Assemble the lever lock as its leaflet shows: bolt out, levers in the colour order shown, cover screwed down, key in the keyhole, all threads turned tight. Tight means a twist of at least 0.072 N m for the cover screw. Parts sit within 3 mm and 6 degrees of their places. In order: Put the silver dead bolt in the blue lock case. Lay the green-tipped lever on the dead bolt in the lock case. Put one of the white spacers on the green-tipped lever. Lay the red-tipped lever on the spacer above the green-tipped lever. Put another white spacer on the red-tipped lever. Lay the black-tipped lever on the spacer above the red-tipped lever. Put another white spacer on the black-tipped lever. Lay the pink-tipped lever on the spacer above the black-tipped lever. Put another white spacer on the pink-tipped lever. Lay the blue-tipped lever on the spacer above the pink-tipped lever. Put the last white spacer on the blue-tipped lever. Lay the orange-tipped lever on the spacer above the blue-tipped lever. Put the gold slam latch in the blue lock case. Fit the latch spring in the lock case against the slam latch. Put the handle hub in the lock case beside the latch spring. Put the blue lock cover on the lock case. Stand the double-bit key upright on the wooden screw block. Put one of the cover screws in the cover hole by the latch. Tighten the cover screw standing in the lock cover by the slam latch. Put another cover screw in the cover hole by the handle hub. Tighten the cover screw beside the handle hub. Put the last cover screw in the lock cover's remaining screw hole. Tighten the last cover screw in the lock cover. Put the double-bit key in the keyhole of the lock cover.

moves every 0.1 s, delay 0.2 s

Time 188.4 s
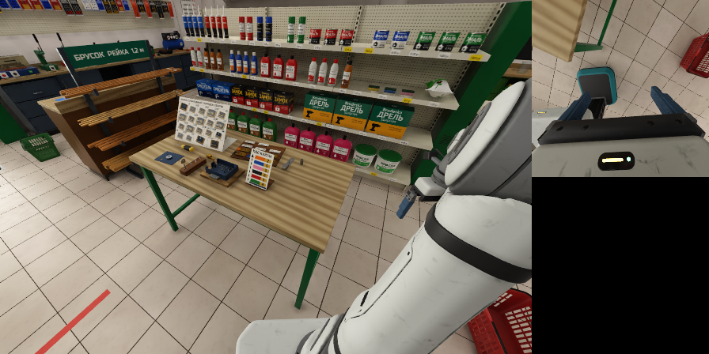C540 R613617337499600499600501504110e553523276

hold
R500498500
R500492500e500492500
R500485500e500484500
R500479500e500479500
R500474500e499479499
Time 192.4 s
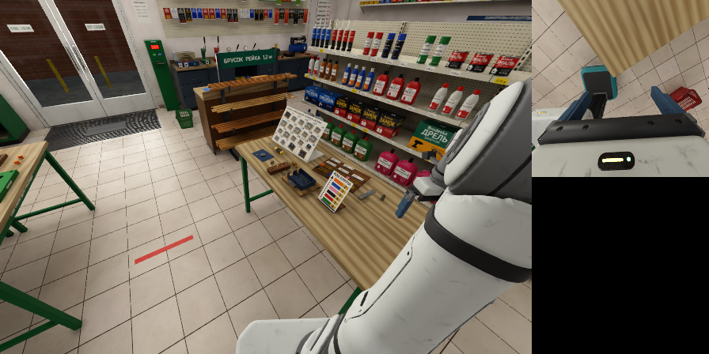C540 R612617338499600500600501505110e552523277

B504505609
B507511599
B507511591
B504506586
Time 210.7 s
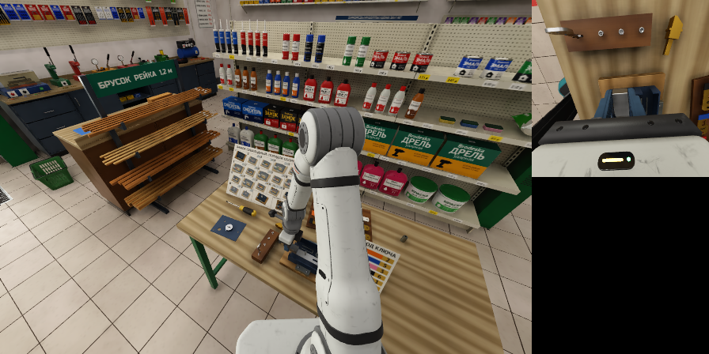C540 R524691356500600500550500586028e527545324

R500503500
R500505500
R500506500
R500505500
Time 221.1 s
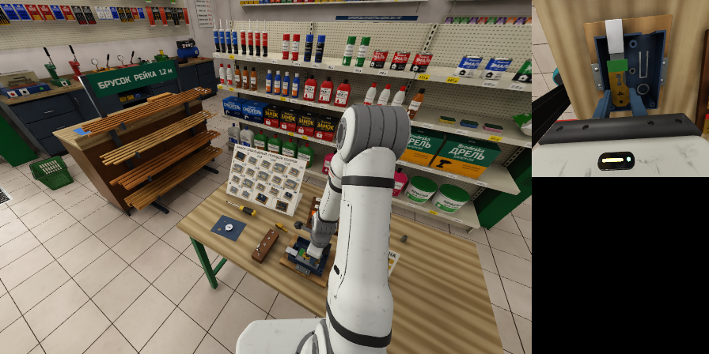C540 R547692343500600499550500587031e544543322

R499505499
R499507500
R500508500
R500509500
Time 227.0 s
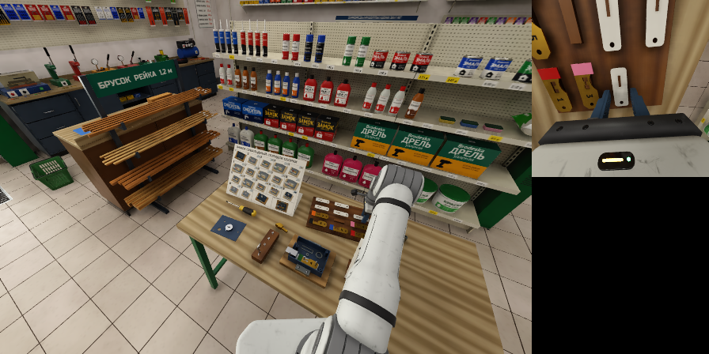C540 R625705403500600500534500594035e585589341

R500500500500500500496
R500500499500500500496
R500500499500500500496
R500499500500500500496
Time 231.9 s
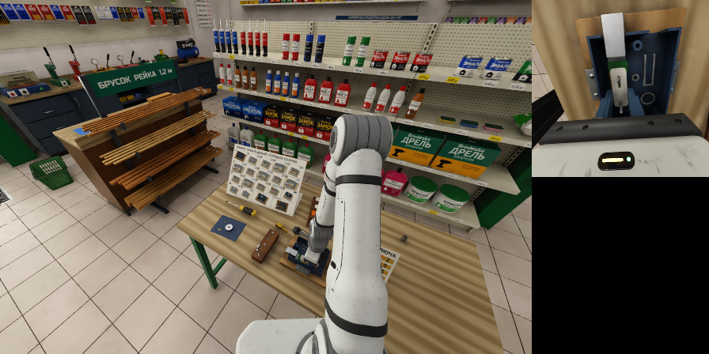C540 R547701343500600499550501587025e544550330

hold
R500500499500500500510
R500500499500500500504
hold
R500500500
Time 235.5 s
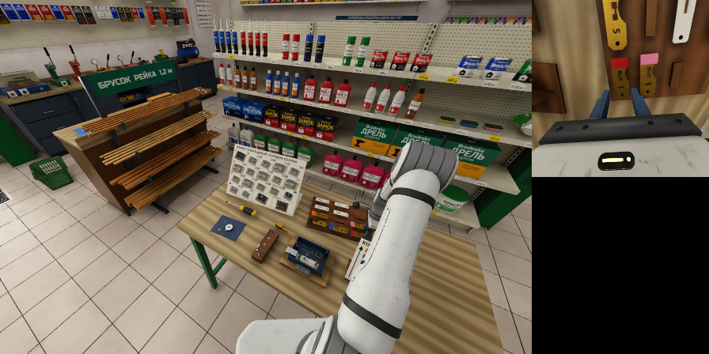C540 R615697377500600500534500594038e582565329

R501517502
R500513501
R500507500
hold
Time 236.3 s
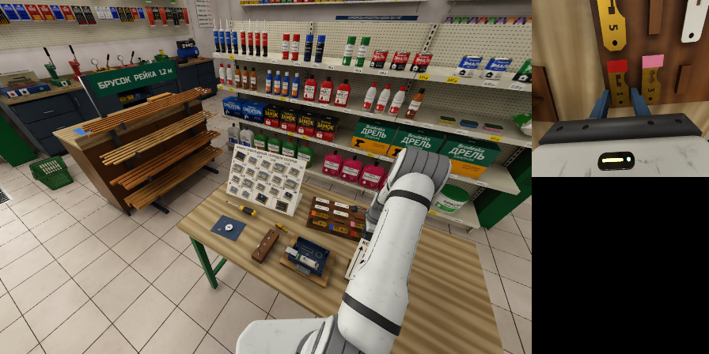C540 R615705377500600500534500594038e584571332

R500500500500500500496
R500500500500500500496
hold
R500500500500500500496
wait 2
R500488500
R496477499500500500505
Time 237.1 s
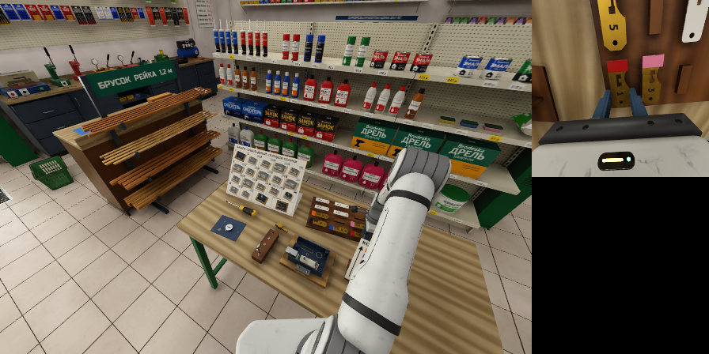C540 R615705377500600500534500594031e584571332

R481474497500501500500
R463479494500503500500
R448484493500503500500
R440488491500504501500
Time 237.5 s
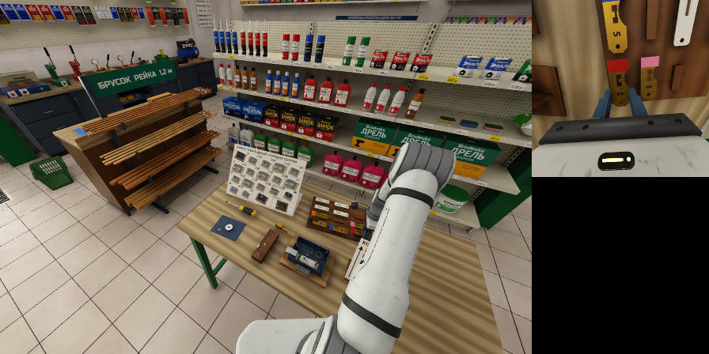C540 R612697377500600500534500594031e581565330

R439490488499504501500
R440491484499504501500
R442491476500504501500
R445490469500505501500
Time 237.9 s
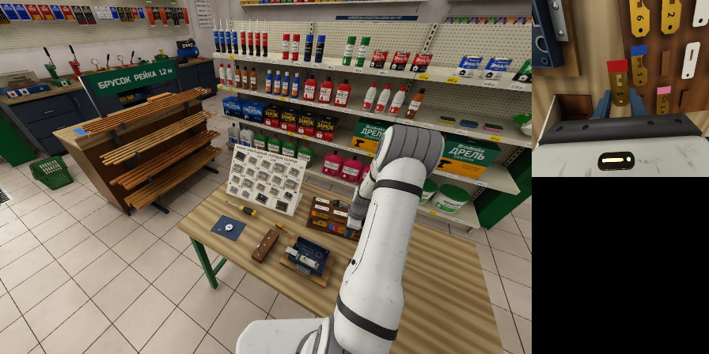C540 R588692373501600500540500592031e567554328

R449490463500505501500
R453490459499504501500
R458491459499504501500
R463493463499503501500
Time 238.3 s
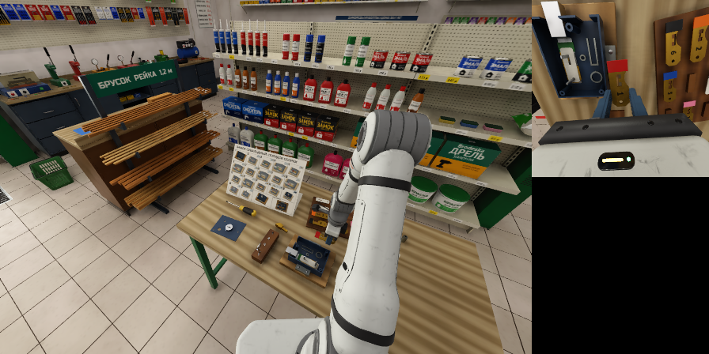C540 R565688360500600500546500589031e553545322

R473499473
R484506484500501500500
R493512493
R498514498
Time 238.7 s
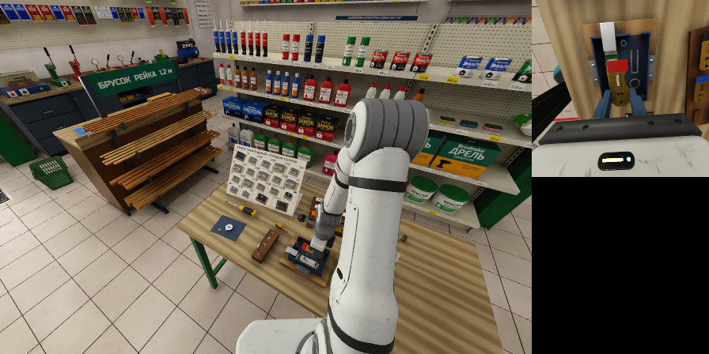C540 R549685345500600499549501587031e544538316

R500512500
R500508500
R500504500
R500502500
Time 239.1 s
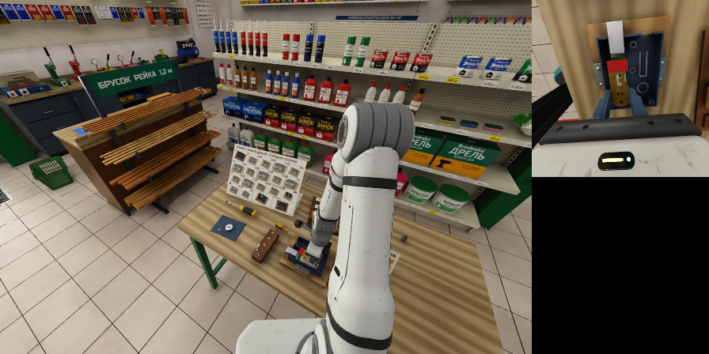C540 R547690343500600499550501587031e544542320

R500501500
R500501500
hold
hold
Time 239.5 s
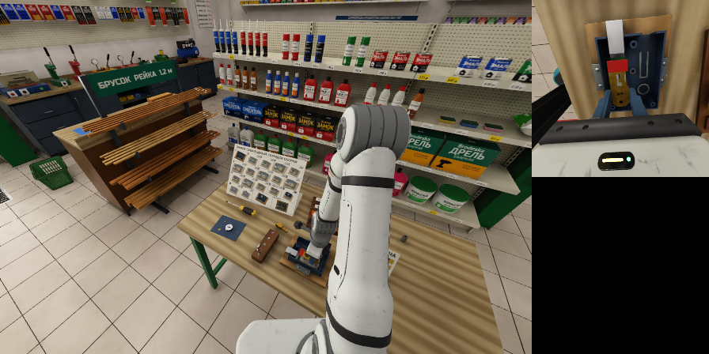C540 R547692343500600499550501587031e544543322

hold
R500503500
R500507500
R500509500
R500509500
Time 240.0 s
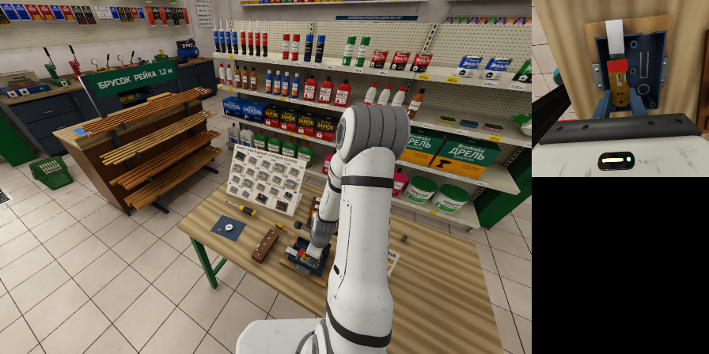C540 R547693343500600499550501587031e544543322

R500510500
R500511500
R500512499
R500511500
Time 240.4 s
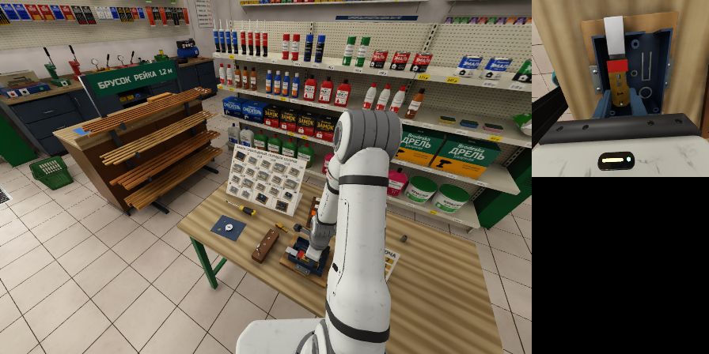C540 R547697343500600499550501587031e544547326

R500507500
R500503500
hold
hold
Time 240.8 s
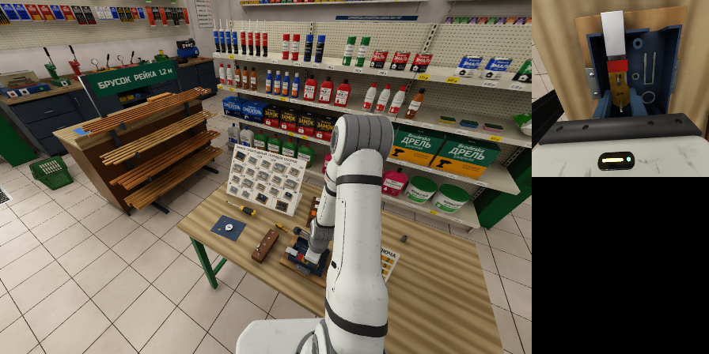C540 R547701343500600499550501587031e545550330

R500500500500500500510
R500500500500500500504
hold
hold
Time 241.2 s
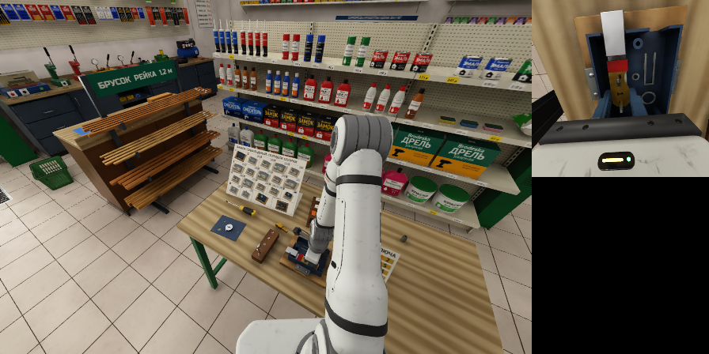C540 R547702343500600499550501587033e545551330

hold
hold
hold
hold
R500487499
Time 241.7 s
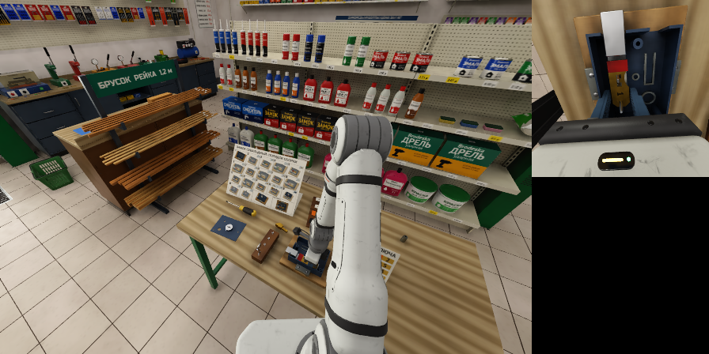C540 R547702343500600499550501587035e545551330

R501474501
R505469511500499500500
R510474524500498500500
R517487543500497500500
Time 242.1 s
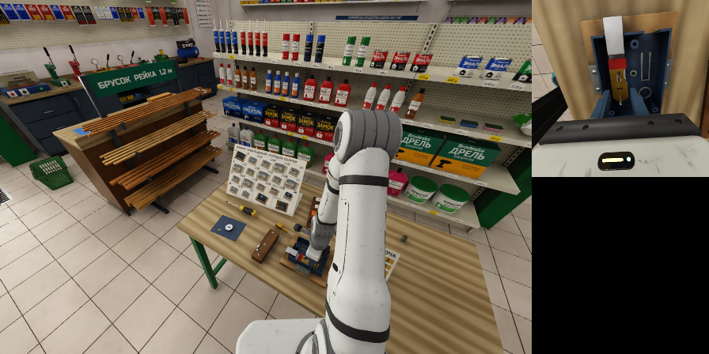C540 R548695344500600499550501587035e544546326

R522498558500496500500
R525503564500496500500
R526503565500496500500
R526502564500496500500
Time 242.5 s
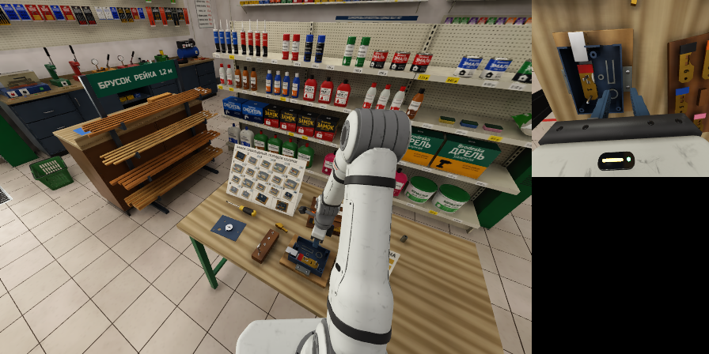C540 R555690364500600499545501589035e547545324

R526502564501495500500
R526503564501495499500
R525503563501495499500
R524503561501496500500
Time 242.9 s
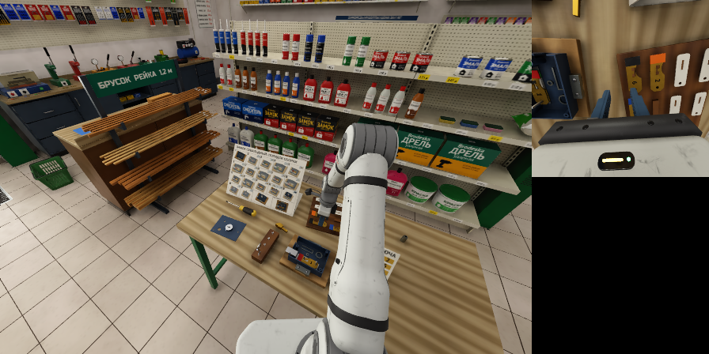C540 R566691392499600499539501592035e553557335

R522504556501497500500
R516507541501498500500
R510510525
R504510511
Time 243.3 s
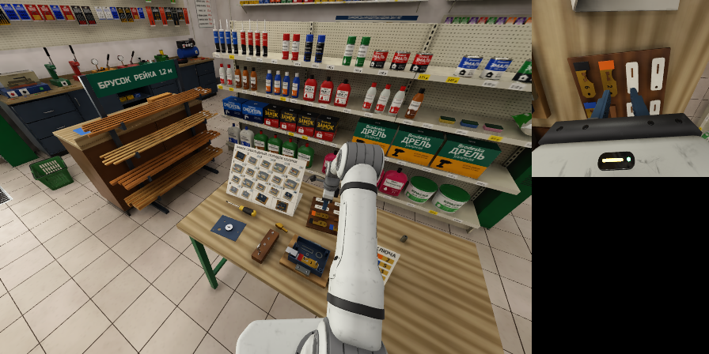C540 R576693416500600499534501594035e557574345

R501509503
R500507500
R500504499
R500502500
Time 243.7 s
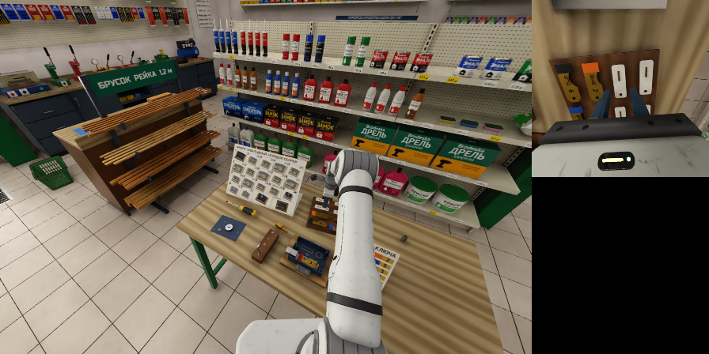C540 R578697421499600500534500594035e559582349

hold
hold
hold
hold
R500508499
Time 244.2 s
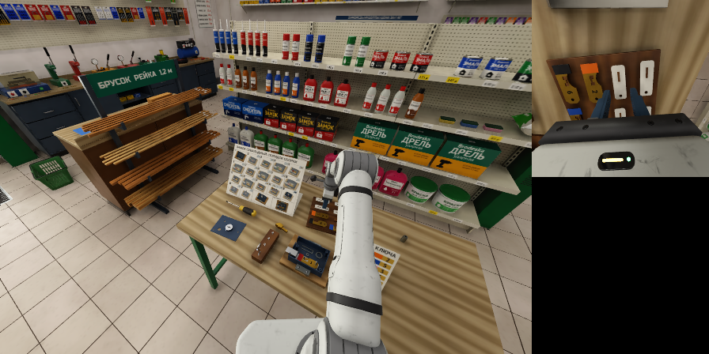C540 R578698421500600500534500594035e559583349

R500516499
R500517499
R501512500
R500506500
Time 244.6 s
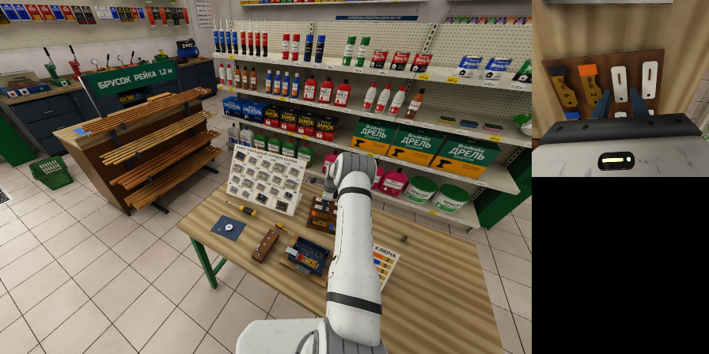C540 R578702421500600500534500594035e559585350

R500502500
hold
R500500499500500500496
hold
hold
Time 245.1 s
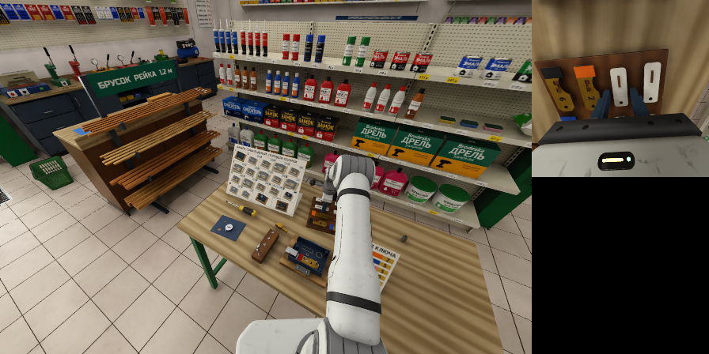C540 R578705421500600500534500594035e559587351

R500499500500500500496
hold
R500500500500500499496
R500500500
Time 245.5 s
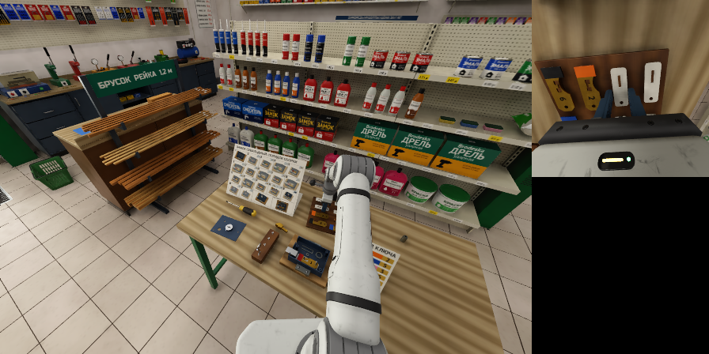C540 R578705421500600500534500594028e559587351

R500500500500500500496
hold
R500500500500500500496
hold
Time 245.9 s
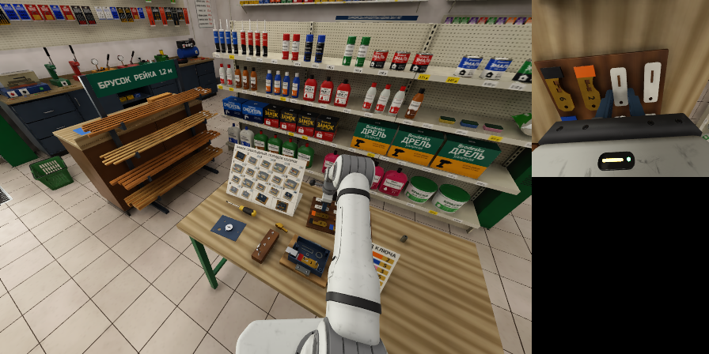C540 R578705421500600500534500594025e559587351

hold
R500488500
R499476496
R492473480500501500500
R485480461500503500500
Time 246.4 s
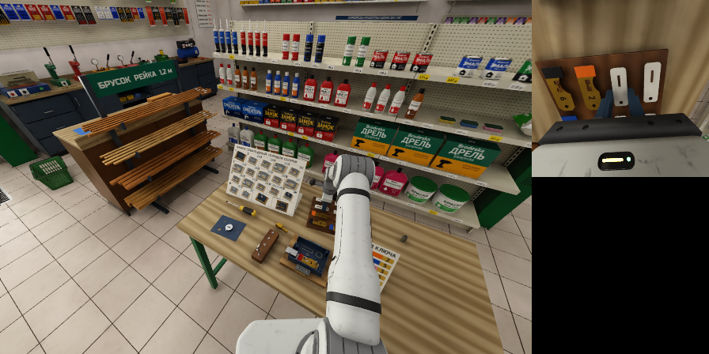C540 R578703421500600500534500594025e559586350

R479485448500504500500
R476488442499504501500
R475490439499504501500
R475491439499504500500
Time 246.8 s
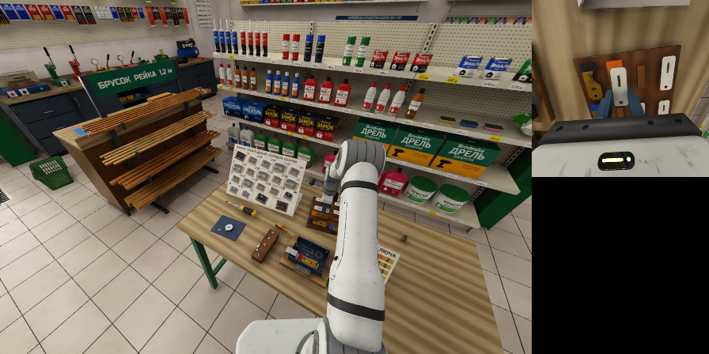C540 R572694407501600501537499593025e556569343

R475491439499504500500
R475491439499504500500
R476491439499504501500
R476491440499504501500
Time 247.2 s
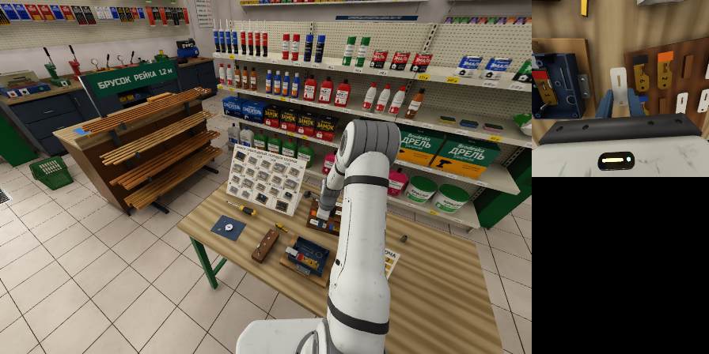C540 R562690381500600500543499590025e551552331

R477491443499504500500
R479493449499503500500
R484499462499502500500
R491506477
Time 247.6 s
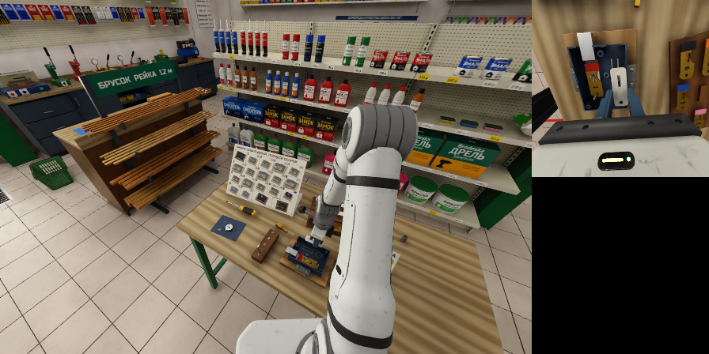C540 R551686355500600500548500588025e545541319

R496512490
R499515497
R500512500
R500508501
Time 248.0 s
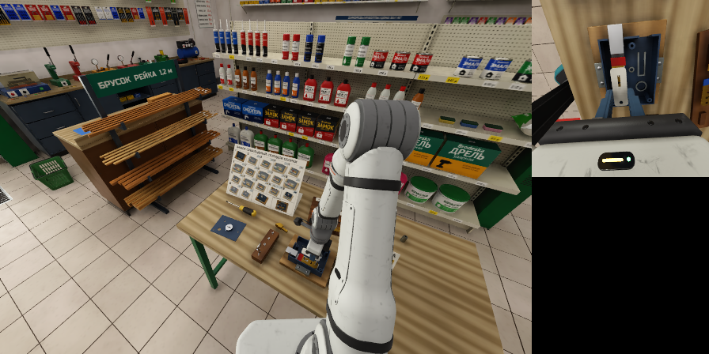C540 R547688343500600499550501587025e543540318

R500504500
R500503500
hold
hold
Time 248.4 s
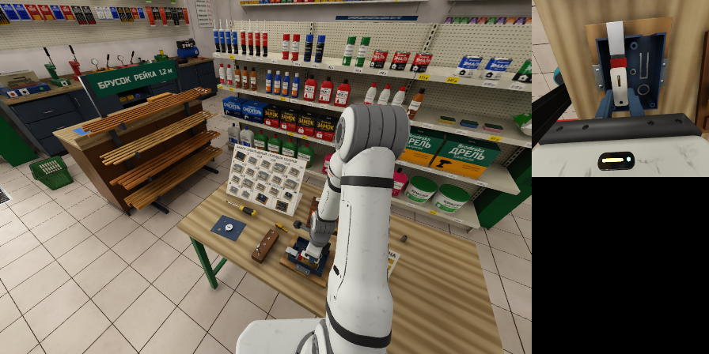C540 R547692343500600499550501587025e543542321

hold
hold
hold
R500505500
R500509500
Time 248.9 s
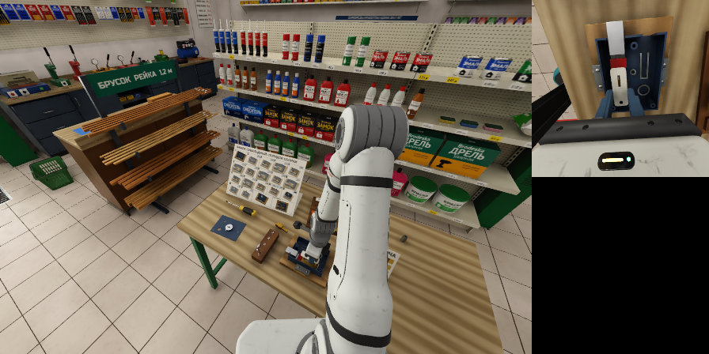C540 R547692343500600499550501587025e543543322

R500511500
R500511500
R500512500
R500513500
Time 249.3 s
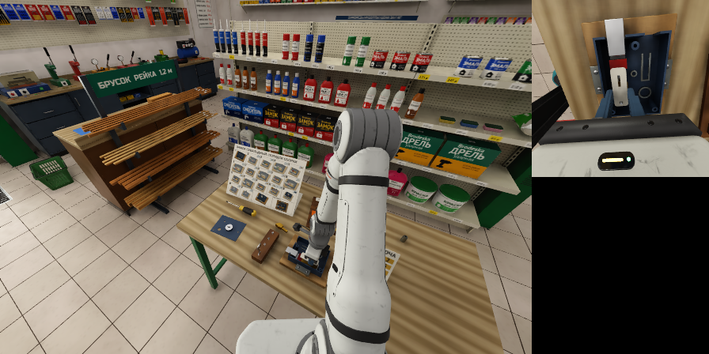C540 R547696343500600499550501587025e544545325

R500510500
R500505500
hold
hold
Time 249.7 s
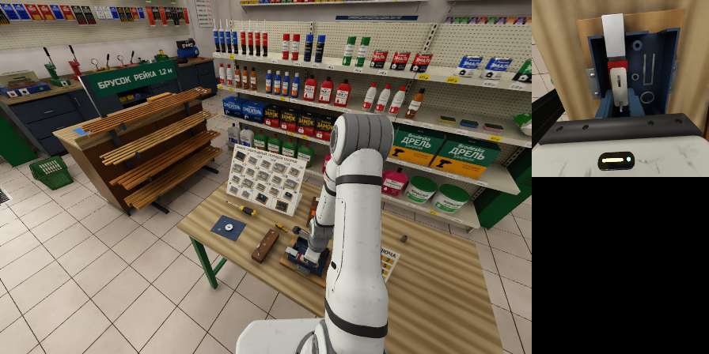C540 R547701343500600499550501587025e544550329

R500500499500500500510
R500500499500500500504
hold
hold
hold
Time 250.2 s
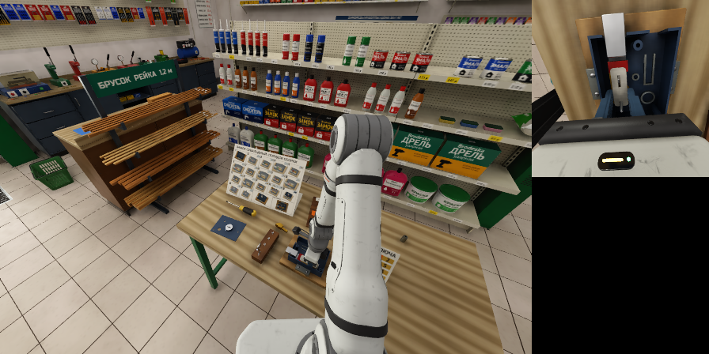C540 R547701343500600499550501587029e544550330

hold
R500489500
R500478501
R503472507500499500503
R507475516500498500507
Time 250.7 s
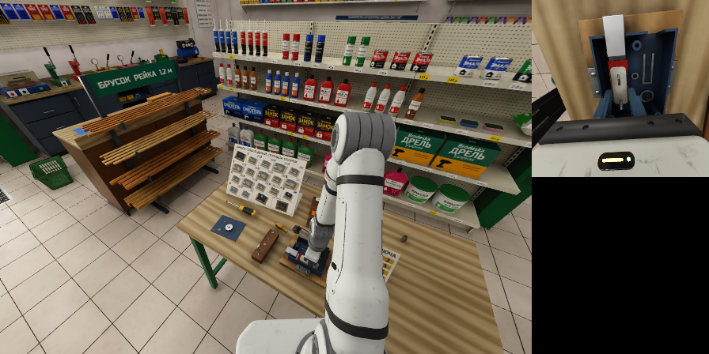C540 R547698343500600499550501587029e544548328

R515486534500497500500
R521497548500496500503
R524503555500495500500
R524504556500494500500
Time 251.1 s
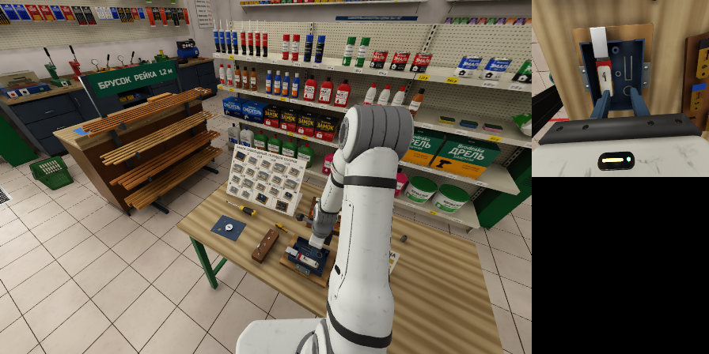C540 R551689354500600499547500588039e545543322

R523503555501494500500
R523503555501494500500
R522503551501494500500
R520504544501495500500
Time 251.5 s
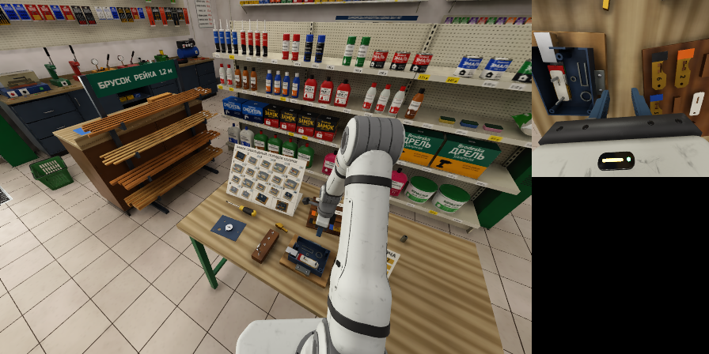C540 R561691378500600499539501592039e550551330

R514507531
R508510519
R503511508
R501509502
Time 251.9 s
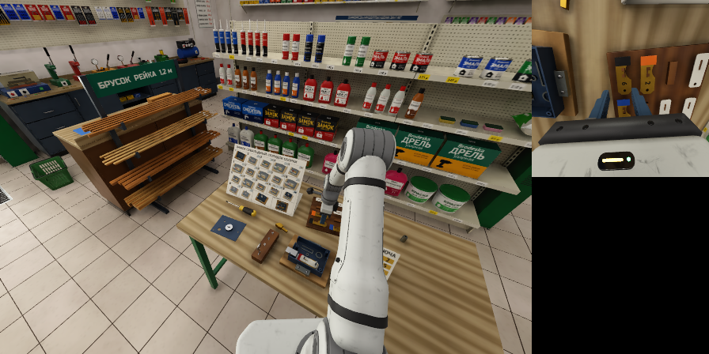C540 R568694394499600500533501594039e554561338

R500506500
R500503500
hold
R500501499
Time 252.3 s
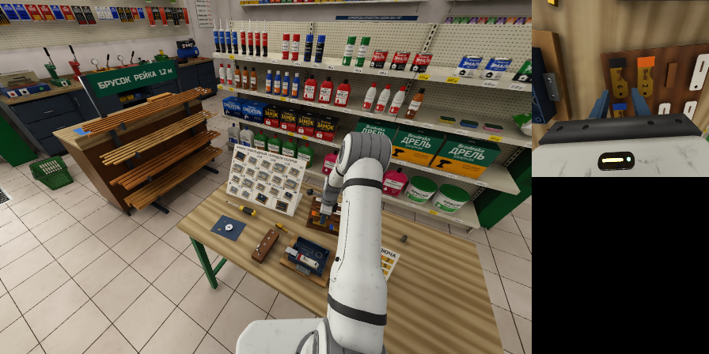C540 R569697396500600500534500594039e555565340

hold
hold
hold
R500508500
R500516499
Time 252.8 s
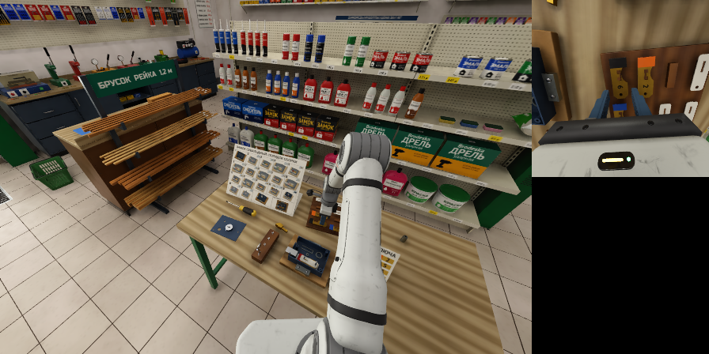C540 R569697396500600500534500594039e555565340

R500517500
R500512500
R500507499
hold
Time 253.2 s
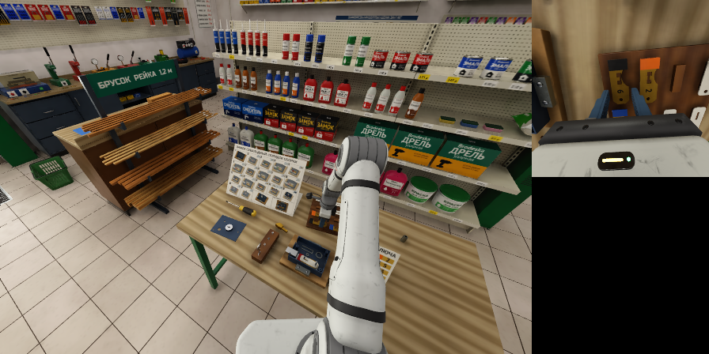C540 R569703395500600500534500594039e556568342

hold
R500500500500500500496
hold
hold
R500499500500500500496
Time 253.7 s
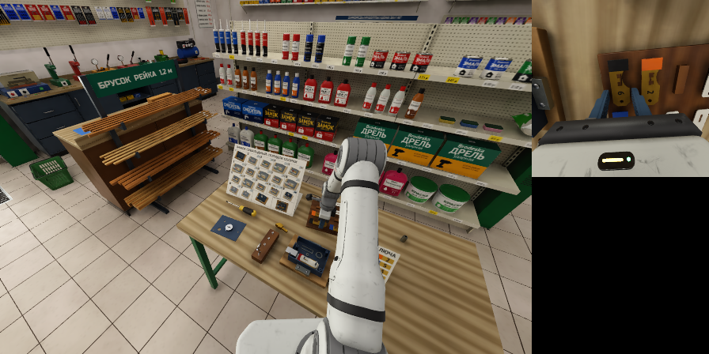C540 R569705395500600500534500594039e556570343

hold
R500500500500500500496
R500500500
R500500500500500500496
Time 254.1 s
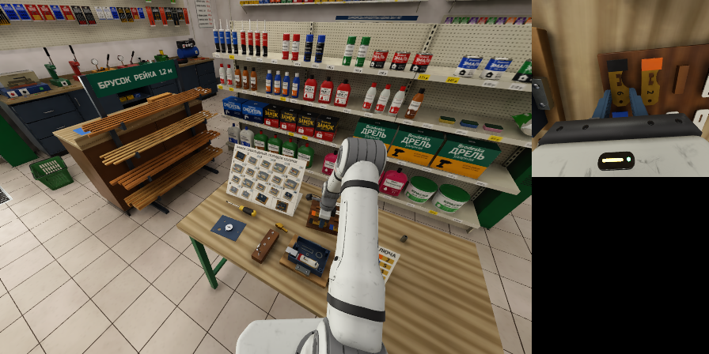C540 R569705395500600500534500594032e556570343

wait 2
R500486500
R499474496
R492472479500502500500
R483478460500504500505
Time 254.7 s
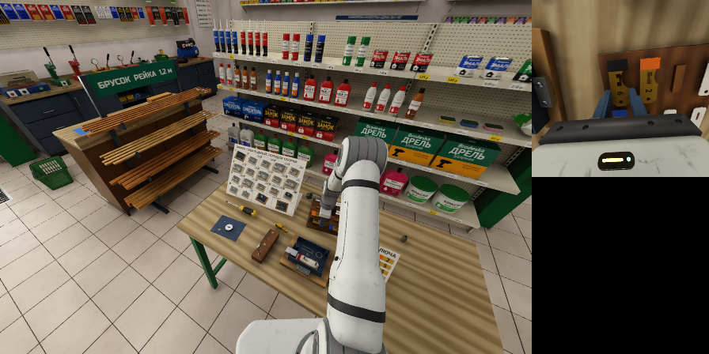C540 R569701395500600500534500594031e556568342

R477482447500505500500
R475484440499506501500
R474486438499507501500
R475487439499507501500
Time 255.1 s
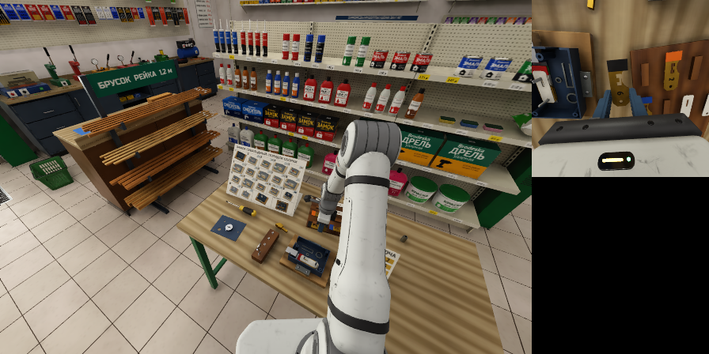C540 R562692378500600501539499592031e552555333

R475487442499506501500
R478489448499505501500
R484496461499503500500
R490504476
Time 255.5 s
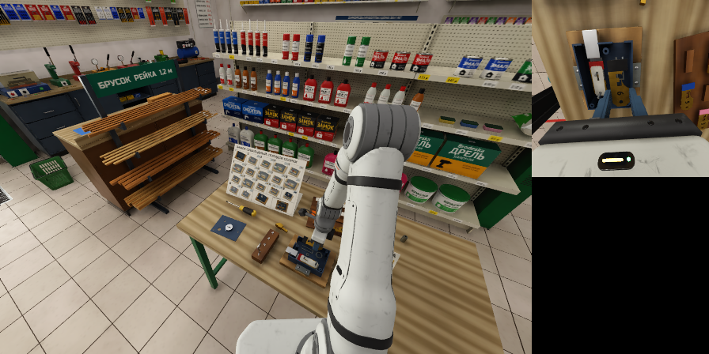C540 R551686352499600500548500588031e546542320

R495511489
R499514497
R500512500
R500509501
